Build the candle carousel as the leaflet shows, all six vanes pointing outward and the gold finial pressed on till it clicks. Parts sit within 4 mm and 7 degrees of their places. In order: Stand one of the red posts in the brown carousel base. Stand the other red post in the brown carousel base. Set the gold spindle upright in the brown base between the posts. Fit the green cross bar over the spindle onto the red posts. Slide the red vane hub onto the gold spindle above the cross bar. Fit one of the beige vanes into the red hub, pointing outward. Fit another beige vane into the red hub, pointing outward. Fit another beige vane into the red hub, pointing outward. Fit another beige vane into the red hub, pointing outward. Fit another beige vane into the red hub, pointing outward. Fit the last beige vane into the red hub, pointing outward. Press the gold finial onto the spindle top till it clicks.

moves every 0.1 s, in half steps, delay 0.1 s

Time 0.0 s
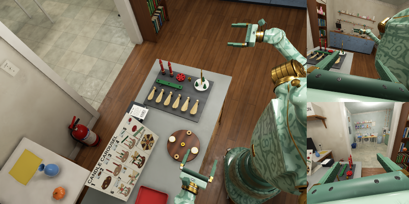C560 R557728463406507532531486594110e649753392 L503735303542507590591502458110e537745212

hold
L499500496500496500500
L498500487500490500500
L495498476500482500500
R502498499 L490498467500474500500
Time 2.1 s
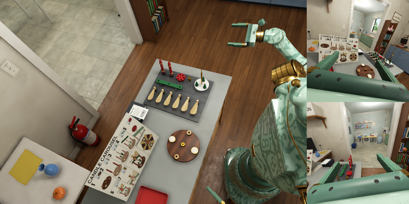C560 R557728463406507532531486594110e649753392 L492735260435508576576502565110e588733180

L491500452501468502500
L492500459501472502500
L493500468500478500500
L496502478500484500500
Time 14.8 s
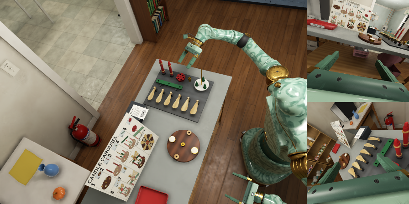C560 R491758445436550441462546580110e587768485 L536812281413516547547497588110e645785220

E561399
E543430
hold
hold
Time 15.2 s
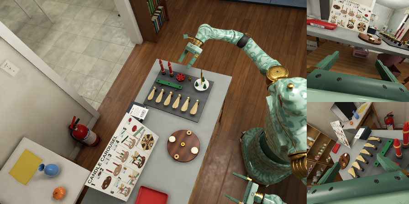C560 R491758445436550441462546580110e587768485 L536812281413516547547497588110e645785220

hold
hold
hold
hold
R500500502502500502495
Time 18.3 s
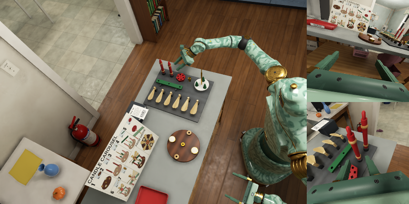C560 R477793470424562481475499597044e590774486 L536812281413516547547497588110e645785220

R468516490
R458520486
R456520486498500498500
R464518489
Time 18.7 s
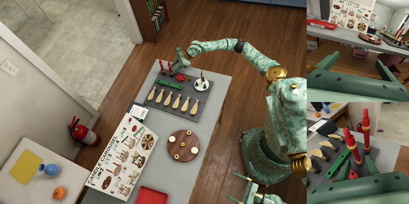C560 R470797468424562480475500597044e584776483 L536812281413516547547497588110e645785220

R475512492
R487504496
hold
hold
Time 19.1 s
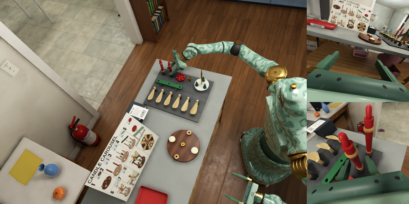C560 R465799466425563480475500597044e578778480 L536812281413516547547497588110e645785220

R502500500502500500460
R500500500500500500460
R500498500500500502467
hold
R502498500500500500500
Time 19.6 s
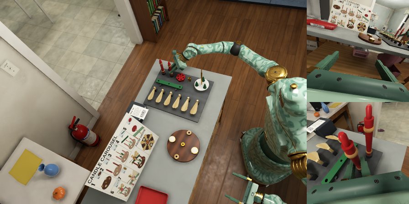C560 R465799466424562480475500597017e578778480 L536812281413516547547497588110e645785220

hold
hold
R500480500
R502464500
R505460491
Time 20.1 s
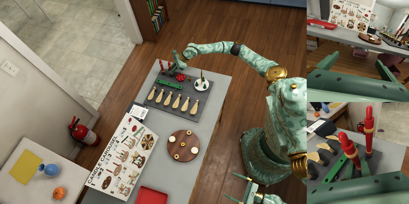C560 R465798466424562480475500597016e578778480 L536812281413516547547497588110e645785220

R509462478
R516460455
R521452434500498500500
R525450420500496500500
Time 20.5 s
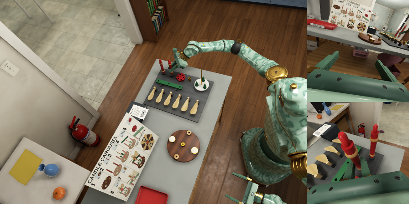C560 R467789461424562480475500597016e578775480 L536812281413516547547497588110e645785220

R525452409
R524456403500496500500
R522460402
R520468400498496500500
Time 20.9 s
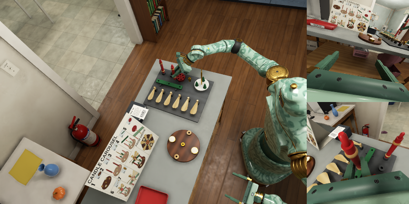C560 R472779442425562479473499596016e575772479 L536812281413516547547497588110e645785220

R516472399
R513478397500496500500
R511484393e452482463
R506490392500496500500
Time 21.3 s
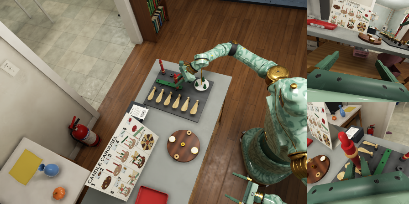C560 R476773419425562477471500596016e567770474 L536812281413516547547497588110e645785220

R503494394
R501502395498496500500
R497506393
R495510394500498500500
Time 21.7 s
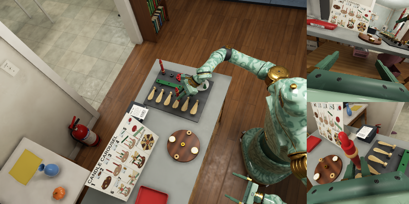C560 R476772395426562475468500595016e556767463 L536812281413516547547497588110e645785220

R493512394500496500500
R491516396
R489520397e465490424
R487522397500496500500e469480424
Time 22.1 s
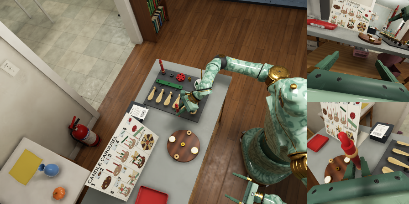C560 R474775372426562474466500594016e545766447 L536812281413516547547497588110e645785220

R487522397e475476423
R485524397498496502500e481478422
R485524399e484480415
R486526401498498500500e489482413
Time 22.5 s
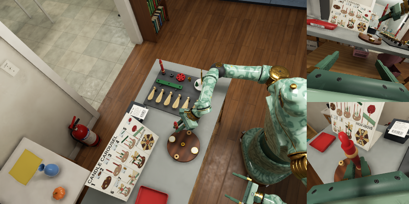C560 R471780349427562472464500593016e540761429 L536812281413516547547497588110e645785220

R484526403
R487522413500498500500
R490522429e503496425
R493516451e504492447
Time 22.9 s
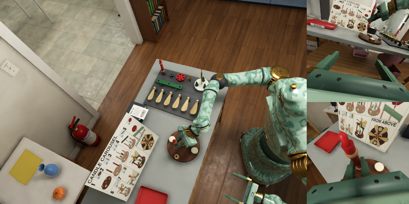C560 R467786327427562471463500593016e538760408 L536812281413516547547497588110e645785220

R496510470
R496506488
R497502496
hold
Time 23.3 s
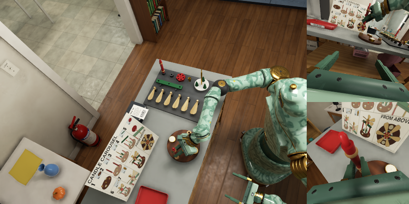C560 R466789320427562471463500593016e539759400 L536812281413516547547497588110e645785220

hold
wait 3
R498506502
R496512503502502500500
R498516502
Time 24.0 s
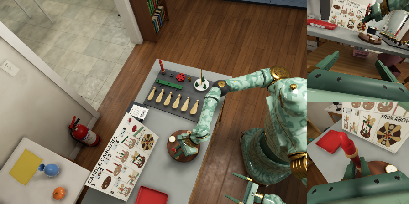C560 R465790319427562471463500593016e539760400 L536812281413516547547497588110e645785220

R500516502500500500500
R500516502
R500518502
R502522500
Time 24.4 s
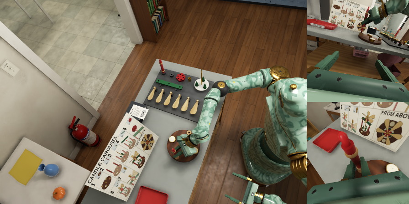C560 R465794320427562472463500593016e539762399 L536812281413516547547497588110e645785220

R502524500e500506500
R502514500e499498496
hold
hold
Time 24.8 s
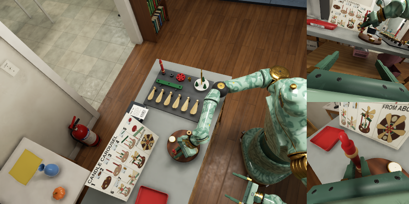C560 R465798320427562472464500593016e539763400 L536812281413516547547497588110e645785220

hold
R500500500500500500518
hold
hold
hold
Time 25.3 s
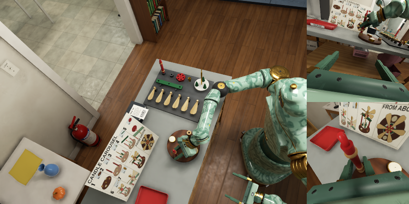C560 R465798320427562472464499593035e539763399 L536812281413516547547497588110e645785220

hold
hold
R515486508
R533474519500502500500
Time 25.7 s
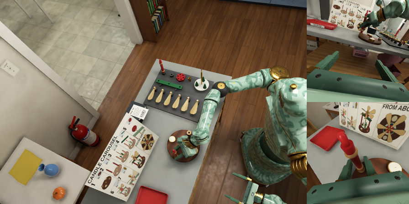C560 R465798320427562472464500593034e539763399 L536812281413516547547497588110e645785220

R543468544500508500500
R545468570500512500500
R538474594500514498500
R528480607500514498503
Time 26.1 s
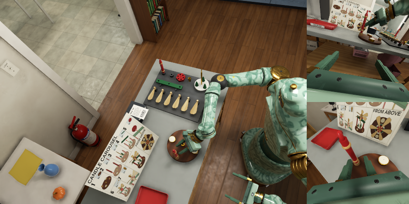C560 R473792329425562475468500595034e538757411 L536812281413516547547497588110e645785220

R518480611502514500500
R510478612502516500500
R506476612502516498500
R505474615502516498500
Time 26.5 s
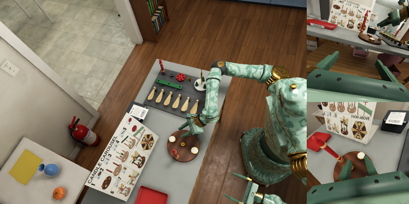C560 R478788352423562483479500598037e541752431 L536812281413516547547497588110e645785221

R501474615500516500500
R498474613500516500500
R496474612502516498500e540486567
R494474612502516500503e544486564
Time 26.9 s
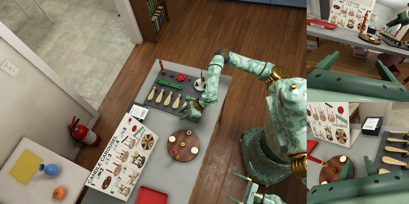C560 R478782380422562493491500600037e551749452 L536812281413516547547497588110e645785220

R492476614500516500500
R492478612500516500500
R490480611502516500500
R490484611502516500500
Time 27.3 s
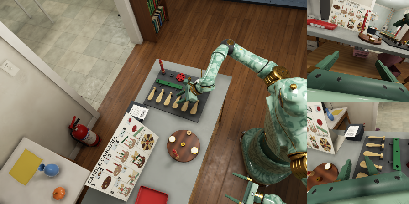C560 R477777402422562501501500600040e558749462 L536812281413516547547497588110e645785220

R488488613500516500500
R484492613500516500500
R484500611500514500500e535510531
R482508610500514500503e530512526
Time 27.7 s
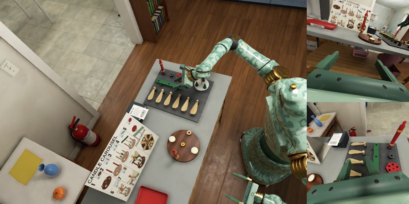C560 R474775427423563510513500599040e567752471 L536812281413516547547497588110e645785220

R479516608500516500500e523516521
R479528604500516500500e516520516
R476542598502516500500e510522511
R477550592502514502500e505520507
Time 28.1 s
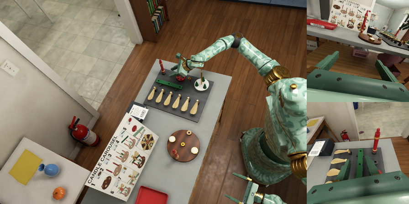C560 R469779451425563519524500597043e572755476 L536812281413516547547497588110e645785220

R479554576500512502500e501522504
R480552557500512500500
R485542537500508500500
R489528520500506502500
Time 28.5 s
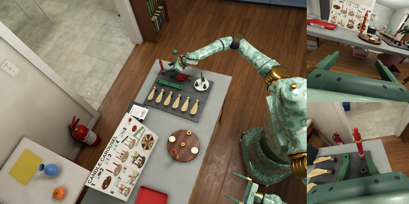C560 R464790468427563527534499594043e573760477 L536812281413516547547497588110e645785220

R495512509
R498504500
hold
hold
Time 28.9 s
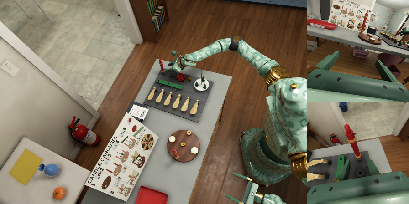C560 R463795471427563529536500593043e572761477 L536812281413516547547497588110e645785220

hold
R485504506
R468510513
R458516514
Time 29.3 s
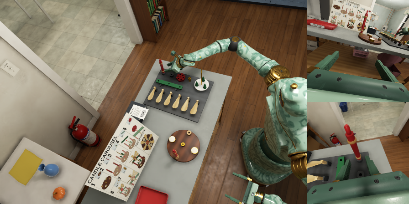C560 R460795472427563529536500593043e571762476 L536812281413516547547497588110e645785220

R458518514
R466514513
R477510509
R489504506
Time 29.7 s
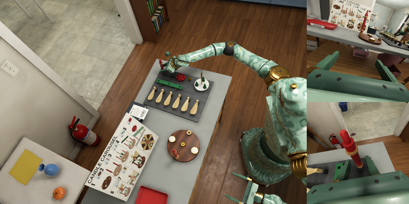C560 R452799475427563529536499593043e564764470 L536812281413516547547497588110e645785220

hold
R500498500
R500498500500500500460
R500498500500500500460
R502498500500500500464
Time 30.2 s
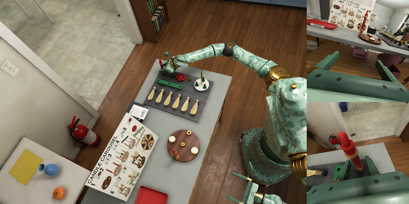C560 R451799476427562529536499593036e562764469 L536812281413516547547497588110e645785220

hold
hold
hold
R500482500
R500464498
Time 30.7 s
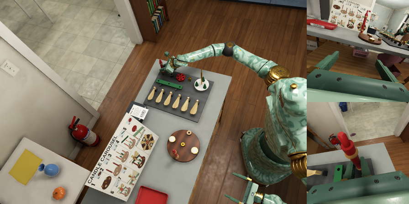C560 R451799476427563529536499593017e562764469 L536812281413516547547497588110e645785220

R503456492
R505454481500498500500
R511446464
R516436445500498500500
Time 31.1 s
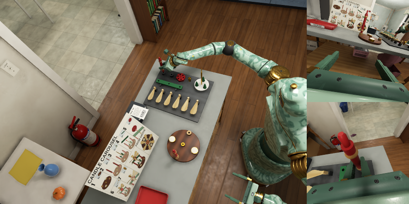C560 R451791474427562528536500593017e562761469 L536812281413516547547497588110e645785220

R524432430
R531438419500498500500
R536450412500496500500
R539464407e501466492
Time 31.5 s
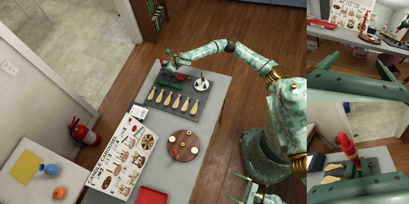C560 R456777459426562527534499594017e563754468 L536812281413516547547497588110e645785220

R542478403500498498500
R542488399500498498500
R540498397
R538508399500498500500
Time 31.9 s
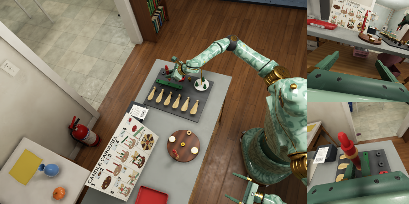C560 R464771438426562526533499595017e563748466 L536812281413516547547497588110e645785220

R538514398500496500500
R536516398
R534518398500498498500
R531522396500496498500e470472446
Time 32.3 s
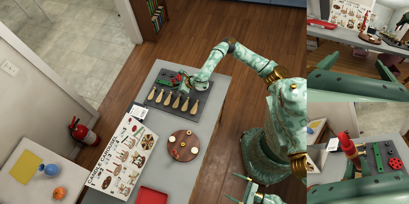C560 R472774415425562525531499595017e557744459 L536812281413516547547497588110e645785220

R529524397e474464435
R529522397500498500500e475464429
R527524397500498500500e475474425
R525526397498496500500e480472418
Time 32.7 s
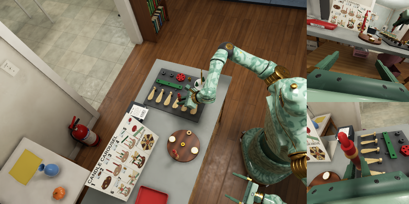C560 R479779392425562523529499596017e551738444 L536812281413516547547497588110e645785220

R526526399e482480416
R524524402500498498500
R519522410500496498500
R515518425e494496428
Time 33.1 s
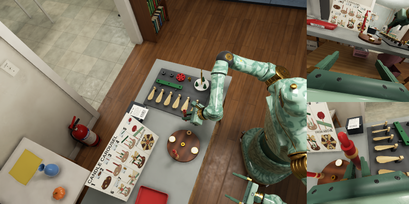C560 R484785370425562522528499596017e546734425 L536812281413516547547497588110e645785220

R511514448e501490449
R508510469
R506506485
hold
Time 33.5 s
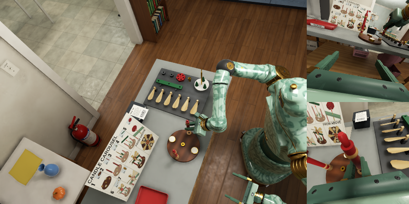C560 R486788357424562521526500596017e545734413 L536812281413516547547497588110e645785220

R500500498
hold
R502498500
hold
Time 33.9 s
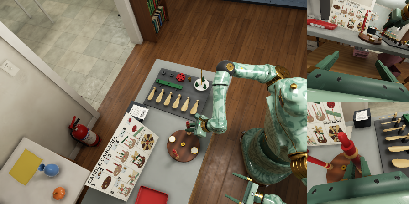C560 R486789357424562521526500597017e545734412 L536812281413516547547497588110e645785220

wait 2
R500508502
R498518502
R498520502
R500518500
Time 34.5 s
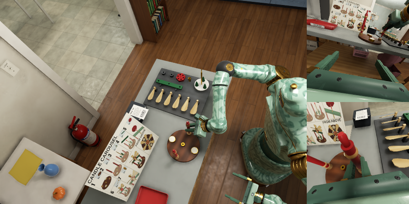C560 R486791357425562521526500597017e545735412 L536812281413516547547497588110e645785220

R500518500
R500518500
R500522500
R502522500e499502492
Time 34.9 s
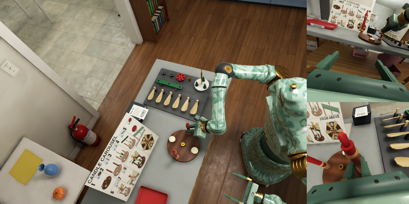C560 R486795357424562521526500597017e543738412 L536812281413516547547497588110e645785220

R502514500
hold
hold
R502502502500500500517
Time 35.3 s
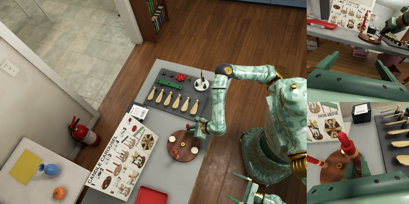C560 R486798357424562521526500597017e543738411 L536812281413516547547497588110e645785220

hold
hold
R500498500
hold
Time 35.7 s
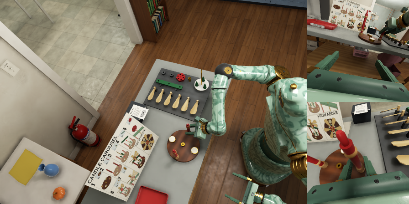C560 R486799357424562521526500597034e543738411 L536812281413516547547497588110e645785220

hold
hold
R514488498
R532474495500504500500
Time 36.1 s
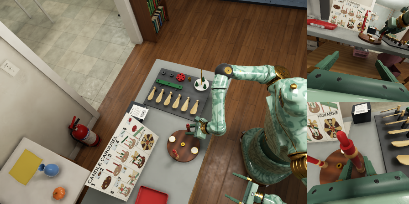C560 R486798357424562521526500597034e543738411 L536812281413516547547497588110e645785220

R553464502500514500500
R567460515500526500500
R570460538502534500500
R566462561502536500500
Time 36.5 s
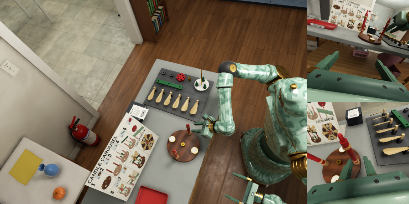C560 R498790359427562530539500592034e547731409 L536812281413516547547497588110e645785220

R556466579502536500500
R547470590502538500500
R540472593502538500500
R534474594502538500500
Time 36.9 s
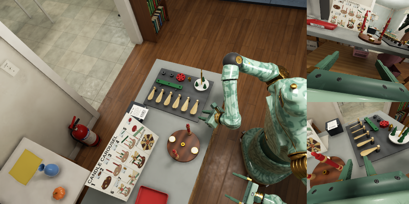C560 R511782379440561551565500576034e554720416 L536812281413516547547497588110e645785221

R529476599502538500500
R525478599502538498500
R523482600502538498500
R521484600502536500500
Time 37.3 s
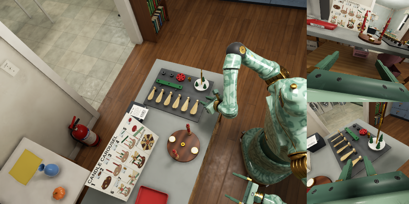C560 R516778397454561564581499558034e558716424 L536812281413516547547497588110e645785221

R517488601502536500500
R512492597500536500500
R508498586502532500500
R504504570502526500500
